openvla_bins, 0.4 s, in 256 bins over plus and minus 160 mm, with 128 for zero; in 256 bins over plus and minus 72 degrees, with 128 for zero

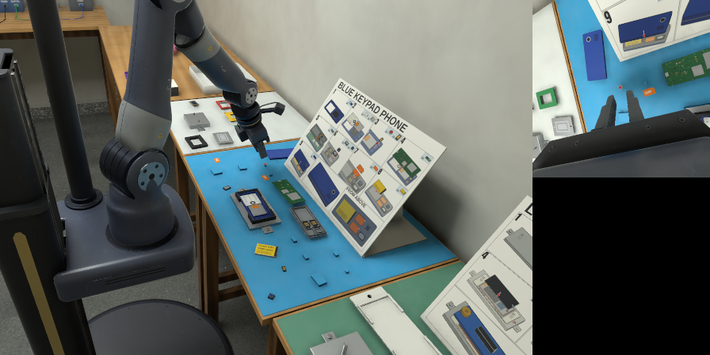R -16 -77 1204, 22 61 76, 40 65 -64, 21. Base. Camera 1460, 7 -83 -55

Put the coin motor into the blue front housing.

129 129 130 128 128 128 50 128 128 128
